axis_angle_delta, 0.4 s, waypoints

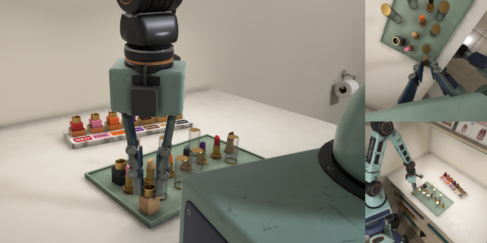R 353 87 60, 7 -4 -100, -49 -87 0, 20. Camera -92 263 328, 84 -43 -34, -44 -90 4

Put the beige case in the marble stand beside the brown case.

position: 1.1 -0.4 6.7; rotation: 0.21 -0.15 -0.97 0.5; gripper: 1.7
